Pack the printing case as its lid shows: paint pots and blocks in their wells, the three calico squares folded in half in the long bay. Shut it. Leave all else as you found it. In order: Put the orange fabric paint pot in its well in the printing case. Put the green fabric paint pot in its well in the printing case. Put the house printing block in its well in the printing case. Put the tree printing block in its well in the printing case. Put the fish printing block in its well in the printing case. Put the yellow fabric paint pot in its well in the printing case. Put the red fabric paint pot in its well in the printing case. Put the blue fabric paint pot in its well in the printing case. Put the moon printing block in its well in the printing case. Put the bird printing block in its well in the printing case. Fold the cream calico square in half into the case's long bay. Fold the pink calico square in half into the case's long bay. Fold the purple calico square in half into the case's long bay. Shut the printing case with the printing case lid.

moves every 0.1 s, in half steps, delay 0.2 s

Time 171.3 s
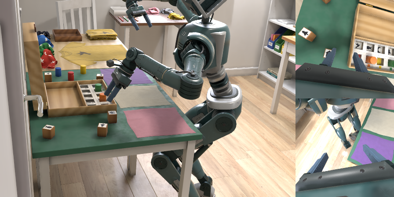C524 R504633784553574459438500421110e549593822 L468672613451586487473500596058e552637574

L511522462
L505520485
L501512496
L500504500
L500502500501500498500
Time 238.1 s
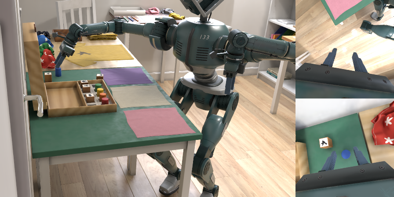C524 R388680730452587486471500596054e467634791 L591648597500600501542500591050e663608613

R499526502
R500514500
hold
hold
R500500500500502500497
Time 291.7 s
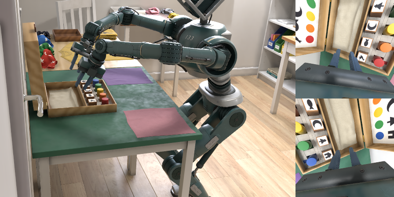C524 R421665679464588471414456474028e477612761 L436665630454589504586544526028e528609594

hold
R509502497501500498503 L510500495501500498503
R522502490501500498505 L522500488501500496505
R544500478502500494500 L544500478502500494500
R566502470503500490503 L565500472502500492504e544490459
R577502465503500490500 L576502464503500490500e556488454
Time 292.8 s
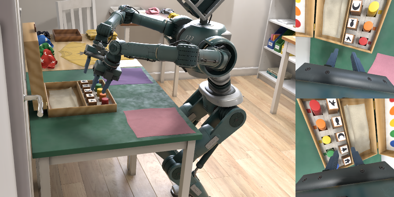C524 R445666668474593474410467473043e477608754 L460666619464593507590533527043e548607578

R579504466503500489500 L580504464503500489500
R580502464503500489503 L580502464502500488503
R580502464503498489500 L580502464502500488500
R580504464503498489500 L580504464504500487500
R580508464503500489500 L580508464504500487500
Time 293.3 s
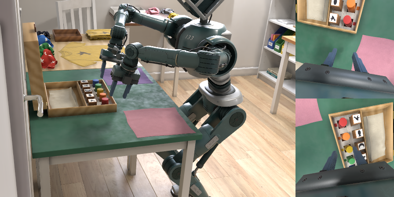C524 R467666658484596477407477472049e478605744 L482666609473596510593523528049e566610569

R580514464503500489504 L580512464503500489504
R580518464503500489500 L580518464503500489500
R577520465503500489500 L577520465503500489500
R577520465502500488500e514502452 L576522464503500489500
R577520465502500488504e517502451 L577522465502500488504
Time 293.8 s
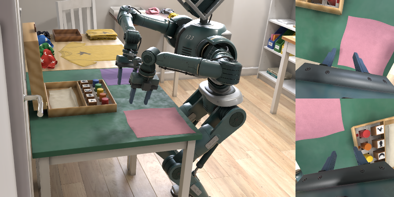C524 R489670648494598481405488471053e480606731 L504669599484598513595512529053e586618565

R576520464503500490500e515514450 L577522465502500488500
R575526466503500490500e516522448 L573526466503500489500
R558540474502500492500e515520457 L558538474502500492500
R541550483e509526469 L541548481501500496500
R524542490e506520479 L524542490
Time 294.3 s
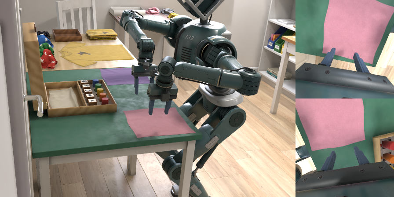C524 R510676639503599483404498471057e485610718 L525676590494598516596501529057e603627567

R512528495 L512528495
R502512499 L504514499
L500504500
hold
R500500500501500498500
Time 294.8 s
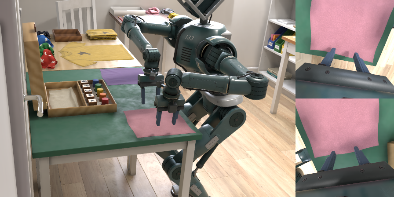C524 R514684637504599484404499471057e486613715 L529684588495598517596500529057e607629568

hold
hold
R502514499 L500514500501500498500
R502528499498500499500 L499528498
R502534499 L499538498
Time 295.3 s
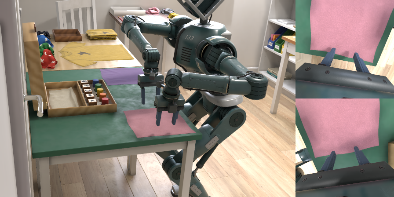C524 R514684637505599484404500471057e486614714 L529684588495598517596500529057e606628568

R502536499 L499538498
R502528499 L501528498
R500518500 L500518500
R500508500 L500508500
hold
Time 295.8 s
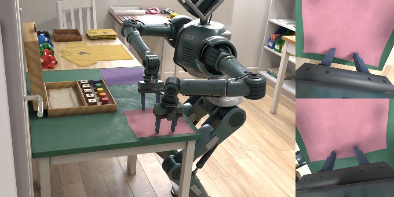C524 R515693637505598483404500471057e485618713 L529693587495598517596499529057e605628568

hold
R500506500500500500493 L500506500500500500493
hold
R498506499502500501493
L500506500500500500493
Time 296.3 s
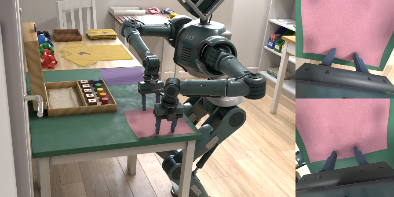C524 R516693637505598483404500471051e485618713 L529693587495599516596500529051e605628568

R498506499500500500493
L500506500500500500493
R499506502500500500493
L500506500500500500493
R498506501502500501493
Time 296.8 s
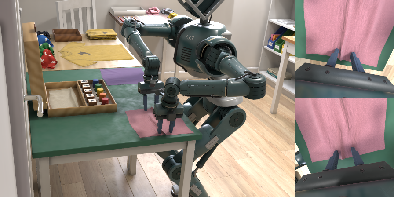C524 R516693637505598483404500471033e485618713 L529693587495599516596500529038e605628568

L498506499500500500493
R498506499500500500493
L500506500502500499493
R498506501500500500493
L500506500500500500493
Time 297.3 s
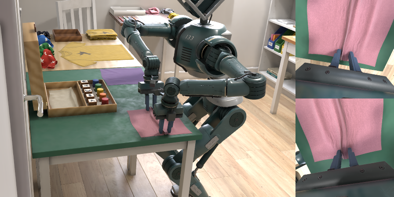C524 R515693637505598483404500471021e486618713 L529693587496599516596500529019e605628567

R500508500502500501494
L502506501500500500495
R498506501500500500497
L502506501501500498497
R498508501500500500497
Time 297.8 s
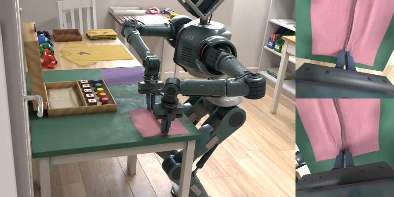C524 R515693637505598483404500471003e486618713 L529693587495599516596500528007e605628568

hold
hold
L500506500502500501497
hold
hold
R499498502 L500496500
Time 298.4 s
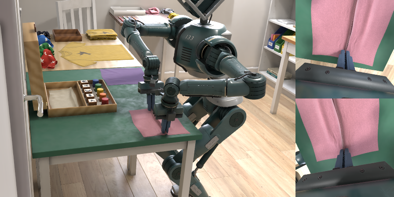C524 R515693637505598482404500471003e485618714 L529693587495599516596500528003e605628568

R499486502 L500484500
R500460500 L500460500
R500436500 L502438501
R500426500 L502424501
R499422502 L500422500
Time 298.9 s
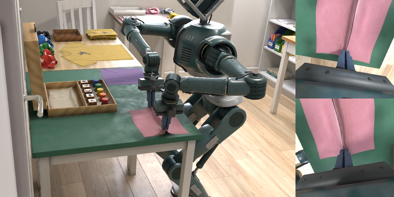C524 R515685637505598483404500471003e485614715 L529685587495599517596500528003e606628568

R497422503 L498422501
R494426506 L494426505
R481438515501500502500 L481440515500500500500
R463450524499500504500 L463452526499500504500
R448464534498500506500e491490524 L450464535498500506500e450464493
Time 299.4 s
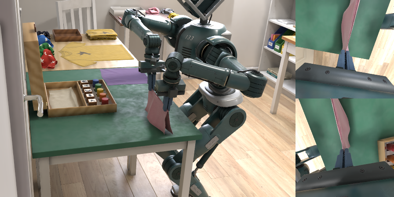C524 R513665638504598483404499471003e486604719 L527665589495598517596500529003e602625567

R441470543498500506500e484482554 L444470541498500506500
R439472544498500506500 L441470543498500508500
R437472544498500506500 L441474545498500506500
R437476544500500506500 L439476544498500506500
R437476544500500508500 L439476542498500508500
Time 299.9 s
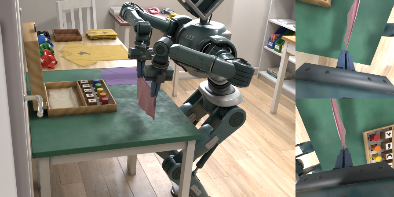C524 R498656649499598481404494471003e482600733 L512656600490598514596506528003e587614566

R436480539497500510500 L437480542497500510500
R433486536497500510500 L432486538499500510500
R427492534497500510500 L429492535498500512500
R425496534497500511500 L426496532497500511500
R425498534496500513500 L426498532496500513500
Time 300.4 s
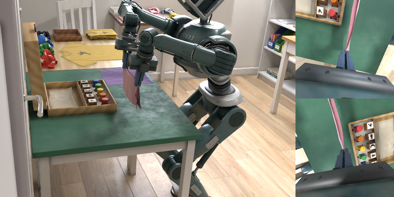C524 R479651660491597479405485471003e479600747 L494651611482598512595514528003e570606569

R425498534498500512500 L425498534496500513500
R425498534498500512500 L425496534496500513500
R425498534496502513500 L426498532497500511500e445482531
R423498533496502513500 L424498531498500512500
R424496531497500511500e501504530 L424496531496500513500
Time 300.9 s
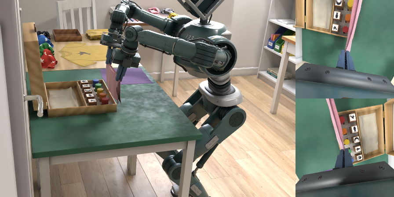C524 R459650669480595476408474472003e479602757 L474651620472596509593525527003e554602576

R425498527497500511500 L425498527496500513500
R422498522496500513500 L424500523496500513500
R421502514496500513500 L421500512496500513500
R419500505496500513500 L419502505496500513500
R419502498496500513500 L417502498497500516500
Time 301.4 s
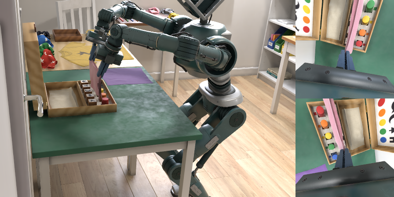C524 R438650675470591473411463473003e478605762 L453650626461592506590536526003e539601586

R417502498495500515500 L418502496497500516500
R417502498495500515500 L418502496495500515500
R419502498496500513500 L417502498495498515500
R418502496495502515500 L418504496496498513500
R418506494495502515500 L421506493496500513500
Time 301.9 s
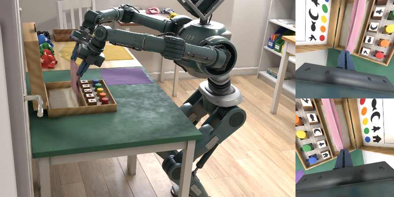C524 R415651675459586469416452475003e477609756 L430651626450586503584548525003e527605596

R422510489496500513500 L421510486496500513500
R426518484497500511500 L424518483497500511500
R440530484498500508500 L440530484497500510500
R456536487498500506500 L457538485498500508500
R476532491 L474534488
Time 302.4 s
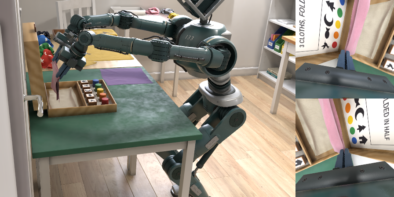C524 R395655672451581467422443476003e476616743 L410655623442581501579557524003e516613610

R489522495 L489522495
L496510499
R500502500
hold
hold
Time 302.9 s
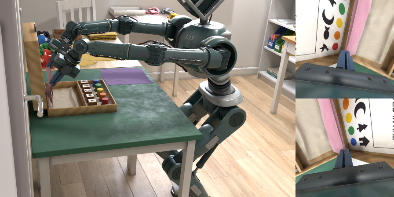C524 R392660671450580467422441477003e476619739 L406661622440580500578558523003e514617613

hold
hold
hold
hold
hold
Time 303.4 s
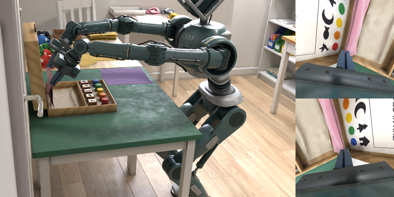C524 R392660671450580467422441477003e476619739 L407661622440580500578558523003e514617613

hold
hold
hold
hold
hold
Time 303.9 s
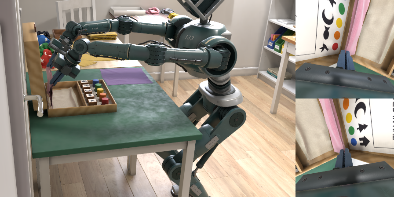C524 R392660671450580467422441477003e476619739 L407661622440580500578558523003e514617613

hold
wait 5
R502508501 L504506499
R508518502 L508512500499500502500
R513526504 L514522502
R519528506 L520526504501500498500
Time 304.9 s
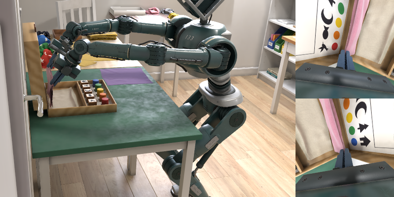C524 R393662671450580467422441477003e476620740 L407662622440580500578559523003e515617611

R523530507501500498500 L525530506
R524528509 L527528508501500498500e514492475
R526528510501500496500 L527528508501500496500
R527528508501500496500 L527526508
R527528508501500496500 L527526506501500496500
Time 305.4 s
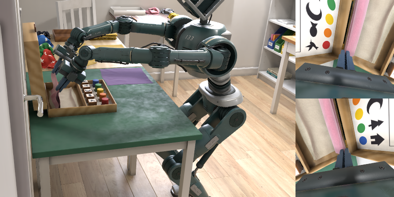C524 R399670673451581467421443476003e475622748 L414670624442581500579557523003e519617605

R529528509501500496500e499500523 L527526506
R526526510501500496500e500498521 L529528509501500496500
R524526509 L527528508501500496500
R527528508501500496500 L527528506501500496500
R529530509 L527528506501500496500
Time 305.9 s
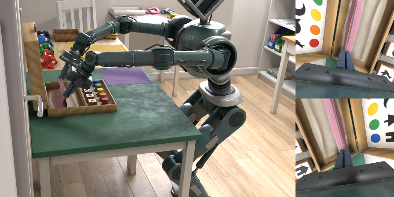C524 R406677675454583467420446476003e475622754 L421677626444583501581554524003e522617600

R527526508501500496500 L527526508501500496500
R526526510501500496500 L529526509499498496500
R522522509501500496500 L523520507499500496500
R517516505503500497500 L517514505501500496500
R510506503 L510508501
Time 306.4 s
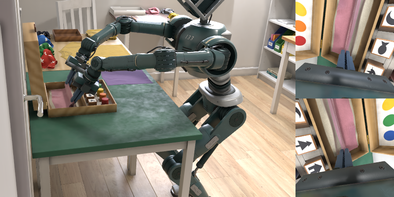C524 R414684677457584468418449475003e475624759 L429684628447585502583551525003e524618596

R504502501 L504504499
L500500500
hold
R500500500500500500513 L500500500500500500513
hold
hold
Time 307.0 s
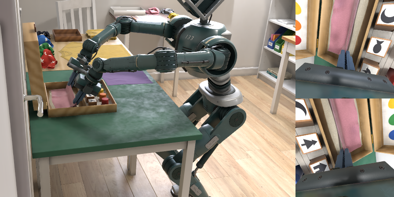C524 R415685678458585469417450475003e475624759 L430685629448585502583550525004e524618596

hold
hold
hold
R502492501 L501492502
R508482502 L505482504
R515466505 L513466506
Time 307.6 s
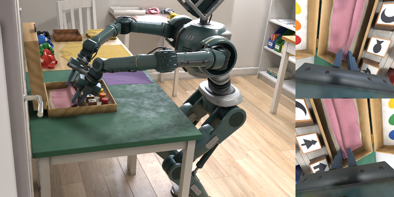C524 R415685678458585469417450475016e475624759 L430685629448585502583550525016e524618596

R519454506499500498506 L519456506501500498506
R517448505499500496500 L517448505501500496500
R513446504502500494510 L513448504502500494508
R510444503502500492500 L511446503502500492500
R510448503502500492500 L510448503502500492500
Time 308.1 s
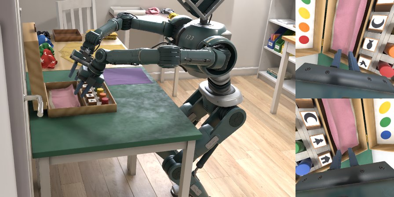C524 R419673679460586469416452475028e476618763 L434673630450587503584548525028e527611594

R506462500502500494500 L506462502
R504478499 L504476501501500498500
R502490501 L502490501501500498500
R500496500501500498503
hold
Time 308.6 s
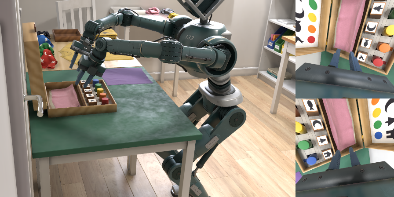C524 R421664680463588470414456474028e476614762 L436664630453588504586544526028e528608594

R500502500500500500500 L498500499
hold
L500500500
hold
hold
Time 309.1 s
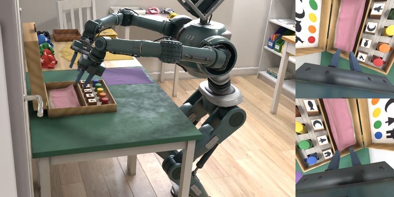C524 R421664680464588471414456474031e476614762 L436664631454588504586544526028e528608594

R505500510 L506502508501500498503
R512500522502500499503 L513502521501500496506
R525502543504500495500 L525502543502500494500
R537502564503500490504e514492558 L537502564502502492500
R544502576503500489500e520492571 L544502576503502490500e492480520
R545502578503500489503e524496572 L545502578503500489506
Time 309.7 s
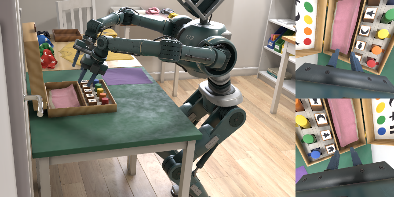C524 R426664688467590472412460474037e478613771 L441665639457590505588540526034e527606596

R544504576503500489500 L544504576503498489500
R544504576503500489503 L544504576503500489503
R546504577503500489500 L545504578503500489500
R545504578503500489503 L547504579503500489503
R545504578503500489500 L547504579503500489500
